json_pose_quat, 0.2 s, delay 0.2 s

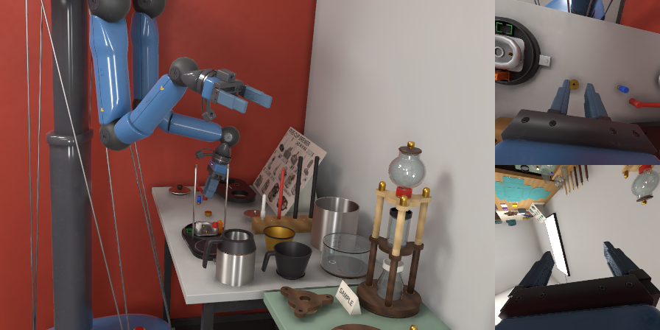R 509 -464 545, 85 -49 -21, 50 87 0, 94. L 322 184 88, -28 -11 -95, -34 94 -1, 30. Base. Camera 594 -1808 781, -7 96 -28, 99 9 7
{"right": {"position": [0.509, -0.464, 0.545], "rotation": [0.609, 0.201, 0.750, -0.162], "gripper": 0.094}, "left": {"position": [0.322, 0.184, 0.088], "rotation": [0.149, 0.171, -0.973, 0.032], "gripper": 0.030}, "base": [0.000, 0.000, 0.000]}

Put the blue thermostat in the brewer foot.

{"right": {"position": [0.509, -0.464, 0.546]}, "left": {"position": [0.285, 0.269, 0.075], "rotation": [0.229, 0.172, -0.957, 0.039]}}
